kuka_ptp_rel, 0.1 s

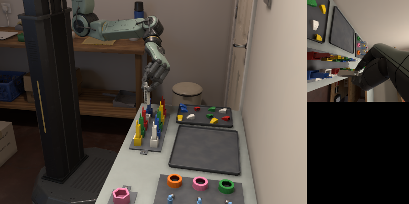R joints 9 -5 105 -48 -74 13, 467 -234 153, -30 -57 -77, 85 -52 5, 3, tips 20 41 148, 22 72 150, 8 54 75, -13 51 67. Torso joints 784. Base. Camera 864 -1290 617, -30 85 -42, 94 34 1

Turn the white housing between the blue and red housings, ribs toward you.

PTP_REL {A1 -0.49, A2 3.52, A3 -4.68, A4 -2.02, A5 -5.83, A6 6.07}
GRIP(0.0)
